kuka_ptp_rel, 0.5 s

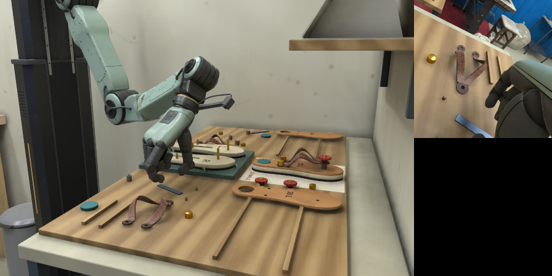R joints 1 27 89 -40 -112 75, 633 -136 41, 0 0 -100, -6 -100 0, 28, tips 21 24 130, 22 88 131, 8 53 90, -13 48 79. Torso joints 627. Base. Camera 1212 -689 343, -63 74 -25, 76 65 0

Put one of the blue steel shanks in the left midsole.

PTP_REL {A1 0.02, A2 -0.07, A3 -0.13, A4 0.06, A5 0.15, A6 0.12}
GRIP(9.9)
SET_thumb({thumb_x 0.2, thumb_y 9.3, thumb_z -0.2})
SET_index({index_x 1.1, index_y -10.6, index_z -0.1})
